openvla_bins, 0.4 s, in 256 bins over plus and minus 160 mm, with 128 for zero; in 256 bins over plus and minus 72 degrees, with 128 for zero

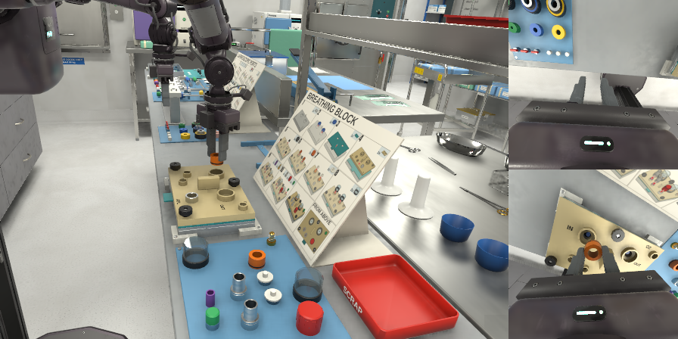R -95 -40 946, -6 92 40, 72 31 -62, 31. L -288 -222 1211, -5 91 40, 28 40 -87, 27. Base. Camera 1321, 6 -91 -40

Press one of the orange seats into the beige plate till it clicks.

125 137 144 129 123 125 0 128 128 128 128 128 128 62 128 128 128
